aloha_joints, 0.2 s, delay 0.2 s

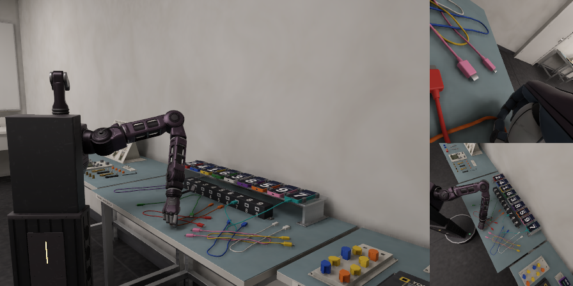R joints 127 61 108 121 -121 -1 44, -77 -467 2, 0 0 -100, -100 9 0, 0, tips 15 32 90, 16 43 91, 6 37 55, -8 34 50, -18 34 45. Torso joints 651. Base. Camera -1426 -571 569, 99 -4 -17, -4 -100 1
[2.219, 1.058, 1.885, 2.107, -2.115, -0.012, 0.772, 0.00, 0.015, 0.032, 0.090, 0.016, 0.043, 0.091, 0.006, 0.037, 0.055, -0.008, 0.034, 0.050, -0.018, 0.034, 0.045, 0.651, 0.000, 0.000, 0.000]

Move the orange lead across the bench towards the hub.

[2.221, 0.853, 1.709, 2.189, -2.206, -0.220, 0.806, 0.00, 0.017, 0.046, 0.082, 0.019, 0.029, 0.082, 0.006, 0.038, 0.053, -0.008, 0.035, 0.048, -0.018, 0.035, 0.043, 0.651, 0.000, 0.000, 0.000]
